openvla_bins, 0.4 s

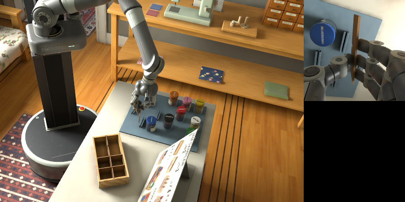R -55 26 1647, -22 70 68, -97 -19 -12, 0, tips 0 -12 176, 30 10 177, 0 9 178, -30 8 178. Base. Camera 2087, 8 -72 -69

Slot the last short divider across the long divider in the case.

108 143 110 133 88 89 0 128 128 128 128 128 128 128 128 128 128 128 128 128 128 128
